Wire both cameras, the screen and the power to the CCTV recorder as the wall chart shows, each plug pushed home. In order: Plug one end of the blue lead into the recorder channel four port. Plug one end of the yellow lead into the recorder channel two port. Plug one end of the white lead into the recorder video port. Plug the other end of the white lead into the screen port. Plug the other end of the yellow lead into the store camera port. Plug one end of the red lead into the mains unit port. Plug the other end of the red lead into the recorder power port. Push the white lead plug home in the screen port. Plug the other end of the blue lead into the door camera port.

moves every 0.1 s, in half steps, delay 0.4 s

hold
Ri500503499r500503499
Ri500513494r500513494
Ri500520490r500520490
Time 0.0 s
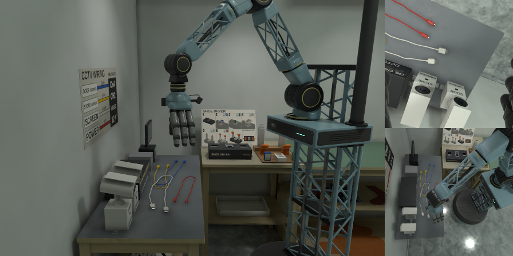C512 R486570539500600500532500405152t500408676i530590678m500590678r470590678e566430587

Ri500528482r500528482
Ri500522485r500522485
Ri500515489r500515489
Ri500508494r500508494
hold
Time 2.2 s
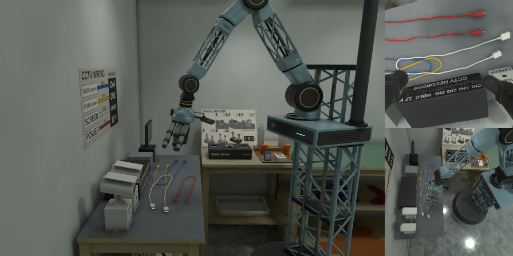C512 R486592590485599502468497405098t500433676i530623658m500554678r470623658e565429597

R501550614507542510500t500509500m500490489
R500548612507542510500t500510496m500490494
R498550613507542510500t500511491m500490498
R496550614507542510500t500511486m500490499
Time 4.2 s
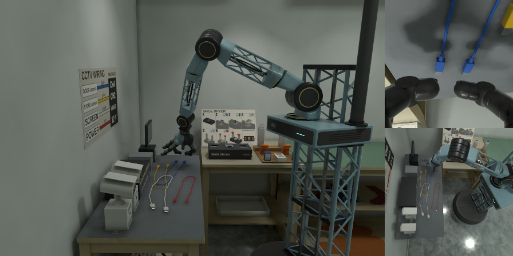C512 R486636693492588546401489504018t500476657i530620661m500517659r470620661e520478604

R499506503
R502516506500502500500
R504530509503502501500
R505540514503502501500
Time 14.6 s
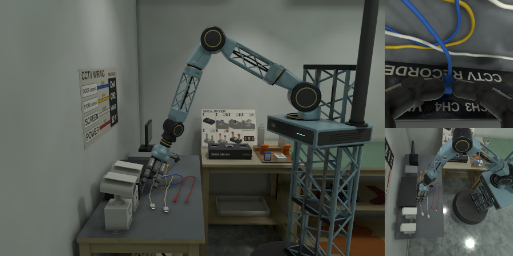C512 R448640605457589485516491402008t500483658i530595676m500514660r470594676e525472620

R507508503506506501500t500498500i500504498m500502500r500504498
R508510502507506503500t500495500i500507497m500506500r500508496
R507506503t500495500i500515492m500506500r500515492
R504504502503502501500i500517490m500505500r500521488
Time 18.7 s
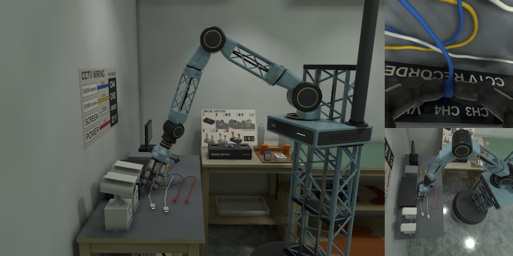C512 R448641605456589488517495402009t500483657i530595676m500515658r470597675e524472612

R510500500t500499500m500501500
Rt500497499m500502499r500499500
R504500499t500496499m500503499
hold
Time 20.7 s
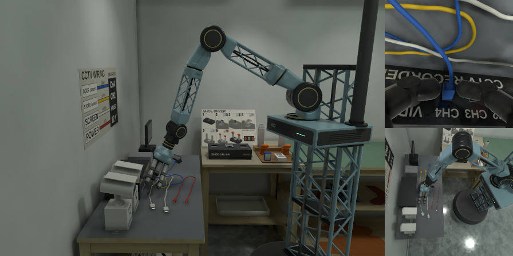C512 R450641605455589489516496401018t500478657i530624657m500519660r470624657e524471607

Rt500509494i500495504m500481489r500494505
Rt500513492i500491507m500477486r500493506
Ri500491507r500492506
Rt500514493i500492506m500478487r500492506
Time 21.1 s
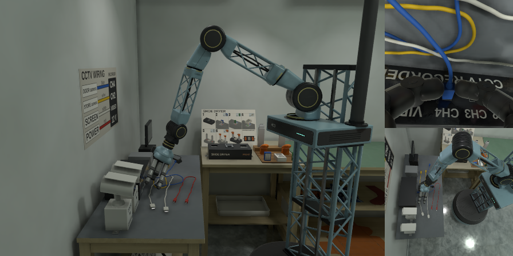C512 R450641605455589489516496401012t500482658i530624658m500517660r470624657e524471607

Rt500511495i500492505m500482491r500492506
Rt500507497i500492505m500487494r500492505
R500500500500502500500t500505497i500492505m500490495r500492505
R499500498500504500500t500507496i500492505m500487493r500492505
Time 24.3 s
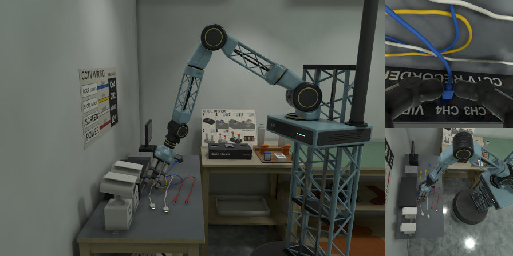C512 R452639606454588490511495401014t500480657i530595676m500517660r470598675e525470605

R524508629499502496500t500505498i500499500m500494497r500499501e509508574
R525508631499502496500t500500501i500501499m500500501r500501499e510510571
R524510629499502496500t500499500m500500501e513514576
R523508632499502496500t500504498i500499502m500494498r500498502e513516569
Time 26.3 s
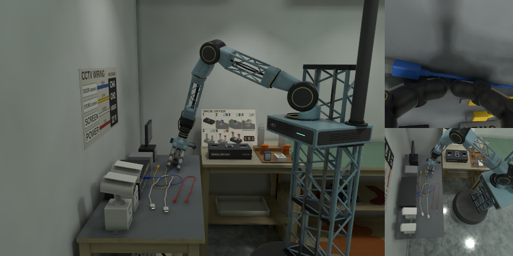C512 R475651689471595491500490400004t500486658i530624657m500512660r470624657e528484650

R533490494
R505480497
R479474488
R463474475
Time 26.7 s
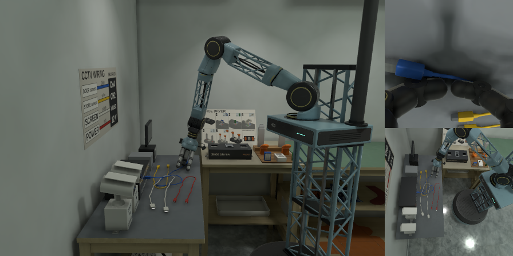C512 R489651687471595491500491400004t500486658i530624657m500512660r470624657e534478657

R444482458
R434492446
R427500441
R427500441e468514447
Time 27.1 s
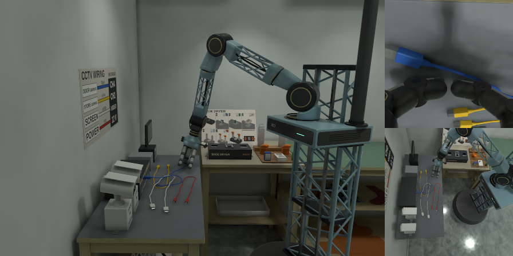C512 R489647685470595491500490401004t500485658i530624657m500512660r470624657e537474657

R427500441
R429502442
R436508449
R449512458
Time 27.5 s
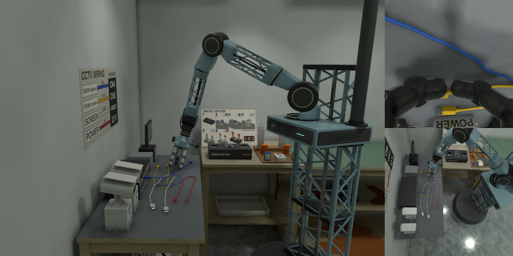C512 R475646674471595490500490401004t500485658i530624657m500512660r470624657e531475645

R470520477
R489526491
R514520500
R534510501e514492539
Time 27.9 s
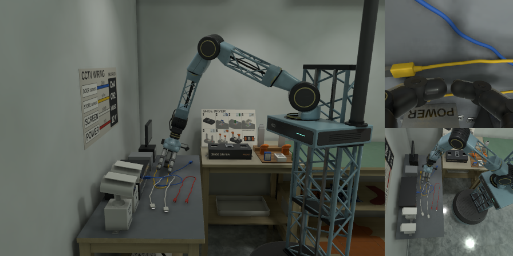C512 R461647663471595491500490400004t500485658i530624657m500512660r470624657e524478633

R554502497e527476550
R564502497
R568502497
R564500497
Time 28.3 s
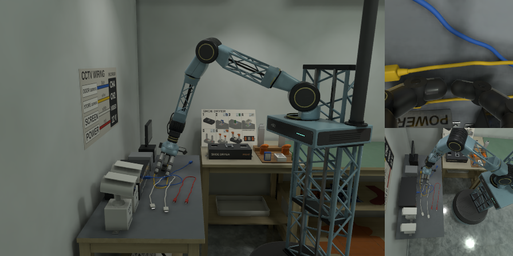C512 R461651661471595491500490400004t500485658i530624657m500512660r470624657e522483631

R542494498
R516486499
R499474498500508500500
R494468502501518502500t500498500m500502500
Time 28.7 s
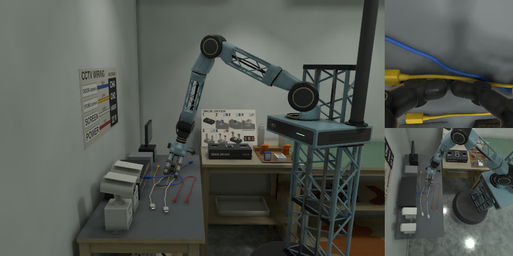C512 R474651660471595491500491400004t500486658i530624657m500512660r470624657e528477642

R498474504499528503500t500495500m500505500
R502488503499534503500t500492500m500508500e496488469
R502494503501534504500e480496439
R501496502501538504500
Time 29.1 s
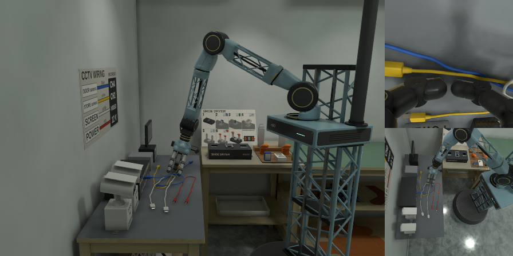C512 R477649660470595492498491400004t500485658i530624657m500512660r470624657e531473645

R503494508502546506500
R504494509503554505500
R503494505505558504500t500499500
R503494505506562505500
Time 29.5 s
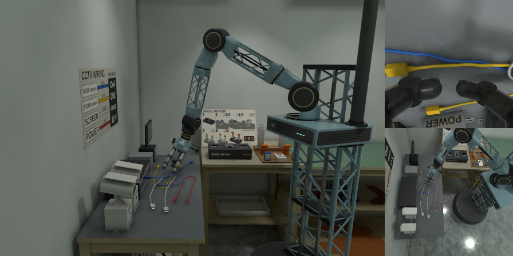C512 R477645661467594499476490404017t500479658i530624657m500519660r470624657e531470639

R504494509506564505500
R502494511508564504500
R502490513508564504500
R503488518509564503500
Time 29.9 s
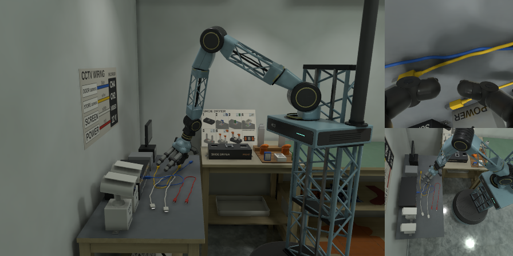C512 R477643663466593515438489422020t500477658i530625657m500521660r470624657e526470622

R500484522509562503500
R499484523508556502500
R498490518507540500500
R496494512504522499500
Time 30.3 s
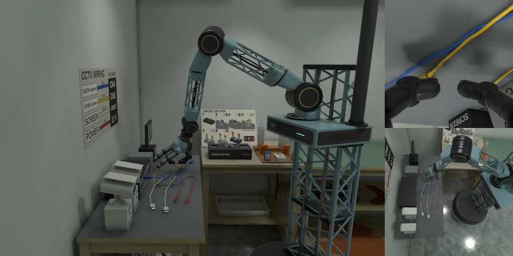C512 R478642667473591533410489458020t500477658i530625657m500521660r470624657e523473603

hold
R499500503502502499500
hold
R500500500
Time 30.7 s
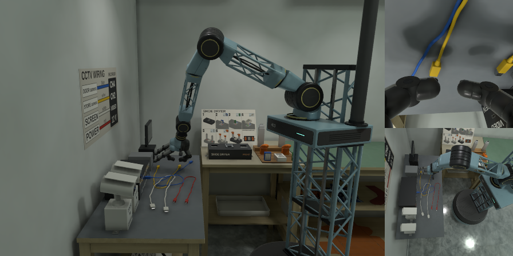C512 R478639671486589544401488491020t500477658i530625657m500521660r470624657e521477591

hold
R503504501500502500500
R505512504501504502500
R510526510502508503500
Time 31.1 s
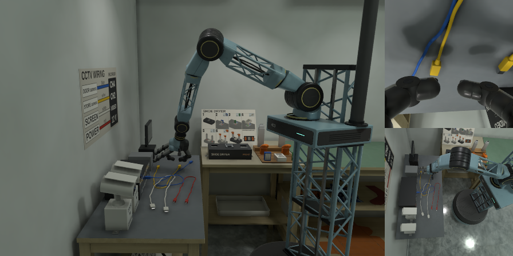C512 R478639671487588545401489493020t500477658i530625657m500521660r470624657e521478590

R512536514503512505500
R512540514503512505500
R508536512502508503500
R506530508
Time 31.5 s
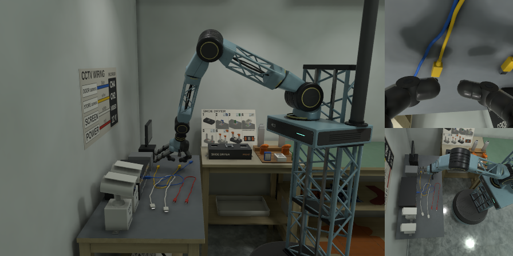C512 R479640672487588546401488495020t500477658i530625657m500521660r470624657e520480589

R502524503
R501514502
R498506501
R498508501t500503501m500496500
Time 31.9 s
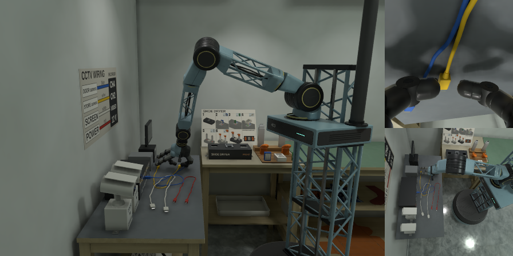C512 R480647674488587548401486501020t500477658i530625657m500521660r470624657e516488587

Rt500504501m500495500
R497506499499500503500m500495500
Rt500498502m500495500
Rt500497501m500495500
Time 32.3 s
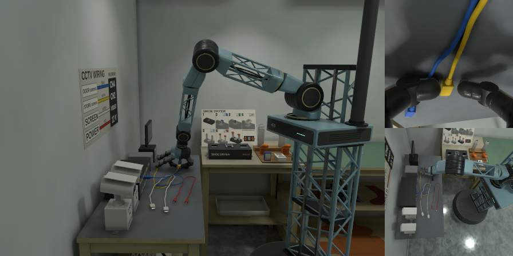C512 R481650675488587548401486502020t500478657i530625657m500521660r470624657e515491587

Rt500501500i500499501m500496498r500500501
Rt500507498i500496504m500489494r500496504
Rt500512496i500493506m500482489r500493506
Rt500513495i500492506m500481488r500493506
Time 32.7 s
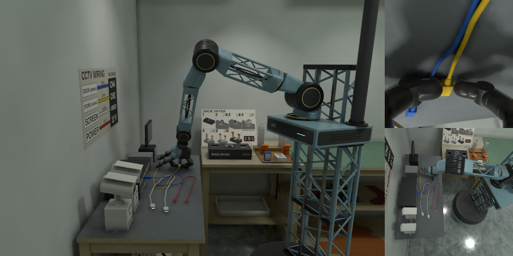C512 R481650675488587548401486502013t500480657i530625657m500515660r470624657e515491588

Ri500492506r500492506
R497504499t500513494i500492506m500482489r500492506
R497500499i500492506r500492506
R496494498t500513494i500492505r500492505
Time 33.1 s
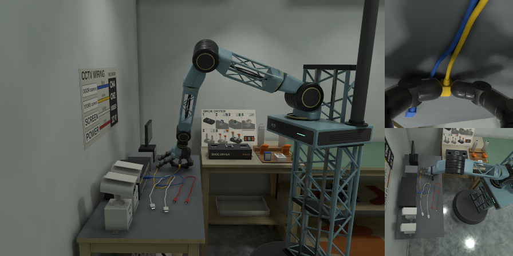C512 R481650675488587548401486502009t500480656i530621660m500512659r470620661e515491588

R496484498t500513494i500492505m500481489r500492505
R498474497t500513494i500492505r500492505
R499470498i500492505r500492505
R501476497i500492505r500493504
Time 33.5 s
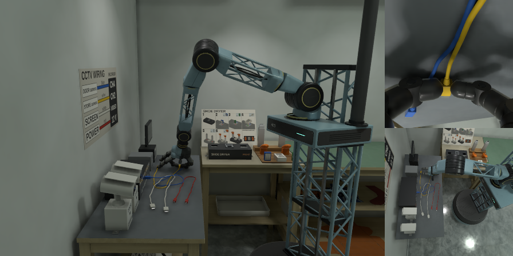C512 R481650675487587547401485501008t500481657i530614665m500512659r470611667e515490588

R500484500t500511494i500492504m500483490
R502492499t500508496i500491504m500488493r500497502
Rt500506497i500492504m500491495r500497501
Rr500498501
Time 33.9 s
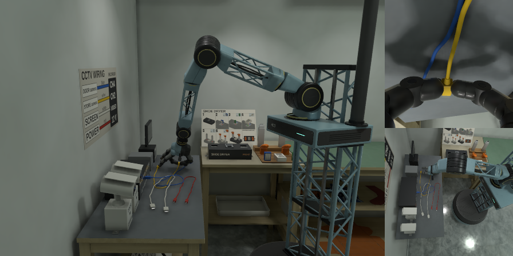C512 R480645674487587548401485501008t500481657i530604671m500513660r470602673e517486587

Ri500498501r500500499
Rm500490495r500499500
R498498497
R497494492500496500500i500501500r500497501
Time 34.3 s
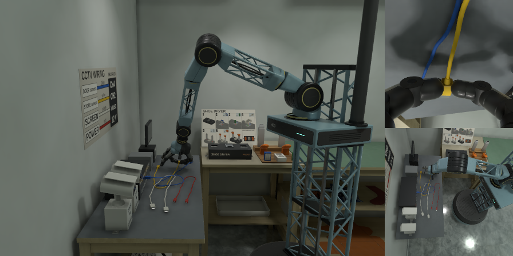C512 R481643674488587548401485502008t500481658i530595676m500513660r470597676e518484587

R496484473501486497500
R494468449501474497500
R488454426501462497500
R487446414501456497500t500507497m500488494
R484442409499452496500t500509495m500486492
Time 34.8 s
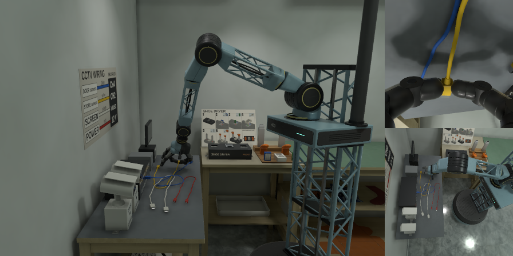C512 R480643673487587547401485500009t500481658i530594676m500513660r470595676e518484586

R485440408499452496500t500510495m500484491
R485442408499452496500t500511494m500483490
R484446406499452496500t500512493m500481488
R482458403501450497500t500513493m500480488
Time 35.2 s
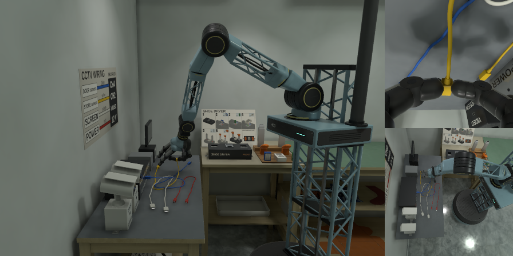C512 R478633657476587543405488472008t500481658i530594677m500513660r470594676e525474579

R482476400501450497500
R482496396501448497500
R483512398501448497500
R484528399502448496500
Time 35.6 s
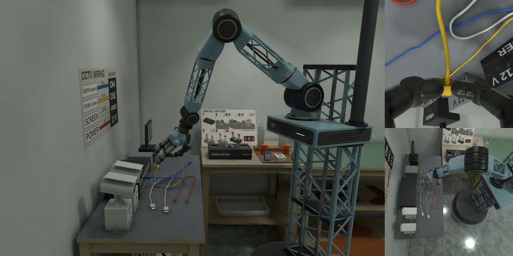C512 R474621637466588532420491441008t500481658i530594677m500513660r470594676e535460574

R483542402502448496500
R480550404502446499500e481542465
R481554406502446499500e478546464
R479552410502450499500e478544472
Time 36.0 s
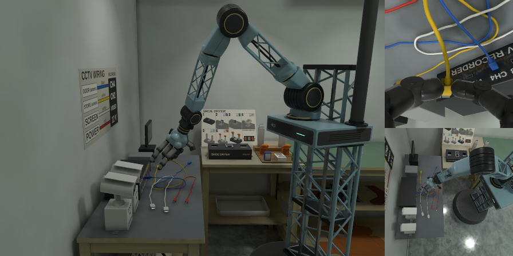C512 R470620618458589521444493418008t500482658i530594677m500513660r470594676e540456569

R476548417502454499500e478542481
R472538439502464499500e478536493
R469528463499478498500e480528506
R473516485e484518511
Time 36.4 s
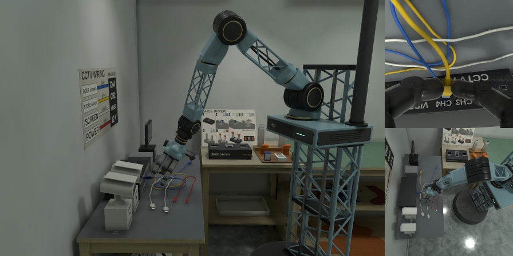C512 R466632595455589504484497401008t500482658i530594677m500513660r470594676e537464561

R483508497498498501500e491508511
Re496502505
hold
hold
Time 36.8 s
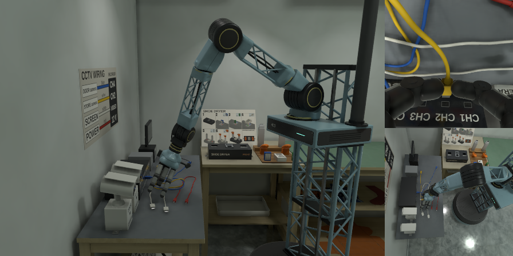C512 R460639583457590495506498400008t500482658i530594677m500513660r470594676e533471559

hold
R496500501
R488500501
R481498501497498499500
R477498501
